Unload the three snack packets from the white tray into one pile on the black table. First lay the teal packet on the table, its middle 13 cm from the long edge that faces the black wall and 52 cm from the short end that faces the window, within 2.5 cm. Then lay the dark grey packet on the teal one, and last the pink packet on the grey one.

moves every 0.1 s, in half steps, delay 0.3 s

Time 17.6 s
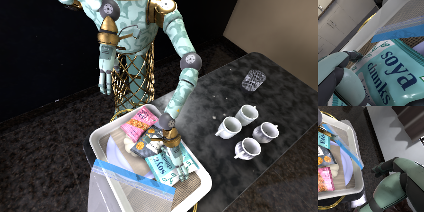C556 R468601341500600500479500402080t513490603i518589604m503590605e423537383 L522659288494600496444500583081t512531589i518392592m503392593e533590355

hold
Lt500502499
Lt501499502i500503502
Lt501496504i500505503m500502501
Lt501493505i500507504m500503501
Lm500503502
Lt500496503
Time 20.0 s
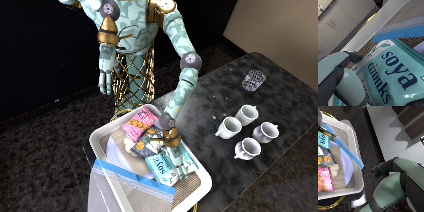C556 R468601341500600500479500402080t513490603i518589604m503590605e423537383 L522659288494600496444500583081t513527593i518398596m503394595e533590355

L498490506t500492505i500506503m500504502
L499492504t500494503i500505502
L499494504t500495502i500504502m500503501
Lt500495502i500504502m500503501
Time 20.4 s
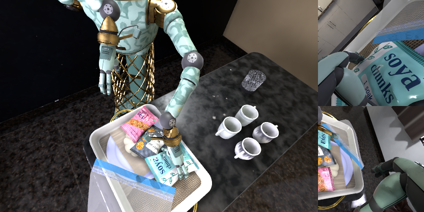C556 R468601341500600500479500402080t513490603i518589604m503590605e423537383 L522657288494600496445500583081t513522597i517402598m503398597e534589356

L499496504t500496502i500504502m500503502
Lt500496502i500504502m500503502
Lt500496502i500504502m500503502
Lt500495502i500504502m500503502
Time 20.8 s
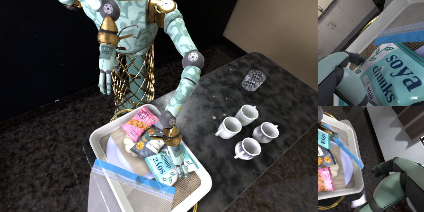C556 R468601341500600500479500402080t513490603i518589604m503590605e423537383 L522656288494600496445500583081t513516599i517406600m504401598e534588356

Lt500495502i500504502m500504502
L499498507t499495502i500505502m500504502
L508496512t499495502m500504502e509508505
L519494518t500495501i500505502m500504502
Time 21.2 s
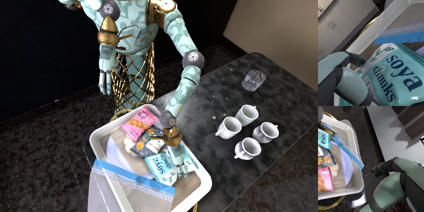C556 R468601341500600500479500402080t513490603i518589604m503590605e423537383 L522656287494600496445500583081t513513601i517409602m504404601e534588356

L531492525t500494501i500505502
L540486530t500494501i500506502m500506502
L543470533t499492502i500507502m500506502
L539452532i500506502
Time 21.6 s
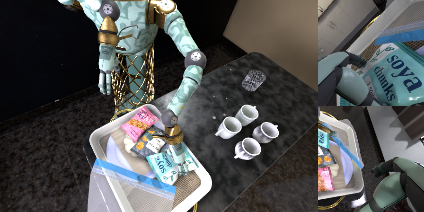C556 R468601341500600500479500402080t513490603i518589604m503590605e423538384 L525655290494600496445500583081t513509603i517412604m504408603e540588358

L521434531t499493503i500506502m500504501
L506426531
L494430536
L483442543t500491502i500507500m500506500
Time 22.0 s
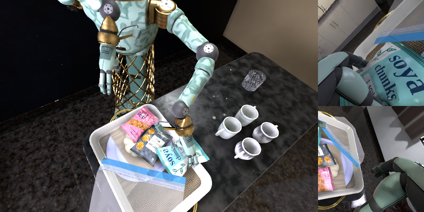C556 R468601341500600500479500402080t513490603i518589604m503590605e423538384 L534647296494600496445500583077t513505604i517417606m504413605e550582365

L480452543
L483460540
L490476525t501494501i500504500m499503500
hold
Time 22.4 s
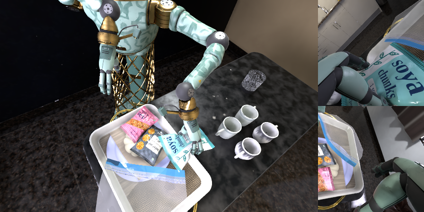C556 R468601341500600500479500402080t513490603i518589604m503590605e422538384 L532633303494600496445500583069t512501606i517422607m504417605e555577370

Lt500495500i500504500m500503500
Lt500495500
hold
Lt500495500i500504500m500503500
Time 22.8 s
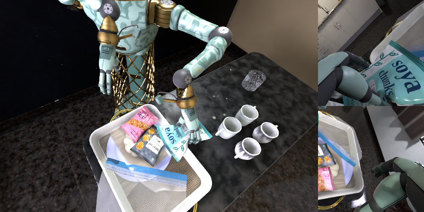C556 R468601341500600500479500402080t513490603i518589604m503590605e422538384 L531629307494600496445500583064t513498606i517424606m503419605e557576372

Lt500495500
Lt500495500
Lt500495500i500504500m500503500
Lt500495500
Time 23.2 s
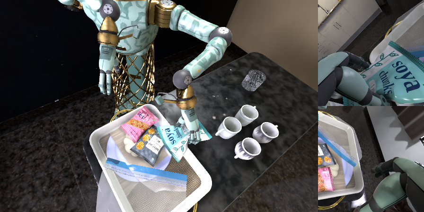C556 R468601341500600500479500402080t513490603i518589604m503590605e422538384 L531629307494600496445500583061t513496606i517425606m504421605e556576372

Li500504500
Lt500495500i500504500m499503500
hold
Li500504500m500503500
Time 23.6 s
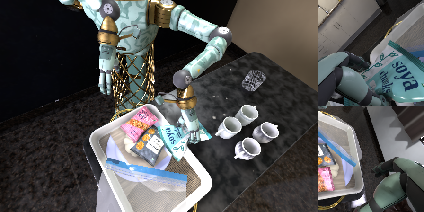C556 R468601341500600500479500402080t513490603i518589604m503590605e422538384 L531629307494600496445500583057t513494606i517427606m504423605e556576372

Lt500495500m500503500
Li501504500
Lt500495499
Li500504499m500503499
